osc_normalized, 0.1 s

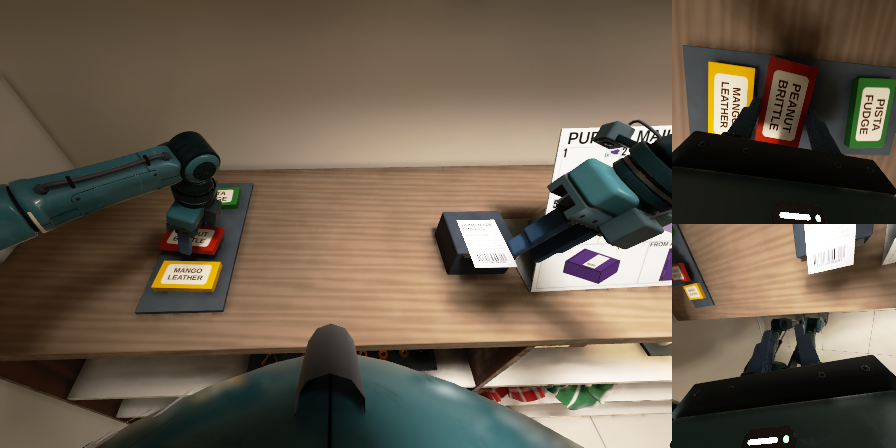R 342 -253 217, 7 43 -90, 5 -90 -42, 30. L 511 284 51, 4 34 -94, 99 -13 0, 61. Base. Head -1 48. Camera 109 -1 525, 67 -1 -74, -1 -100 0

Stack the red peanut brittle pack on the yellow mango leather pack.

[0.000, 0.000, 0.000, 0.000, 0.000, 0.000, 0.46, -0.107, -0.014, 0.014, -0.002, -0.003, 0.035, 0.07, 0.000, 0.000, 0.000, 0.000, 0.000]
